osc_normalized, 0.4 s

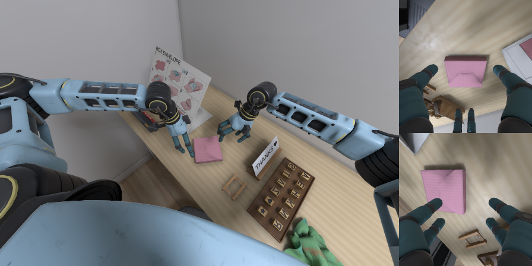R 458 -1 110, -11 24 -97, 40 -88 -26, 71, tips 19 -43 130, 19 44 130, -19 43 130, -19 -44 130. L 382 165 127, 11 -24 -97, 91 42 0, 85, tips 19 51 131, 19 -51 131, -19 -79 125, -19 78 125. Base. Camera 122 23 585, 54 18 -82, 31 -95 0

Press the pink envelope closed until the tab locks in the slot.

done
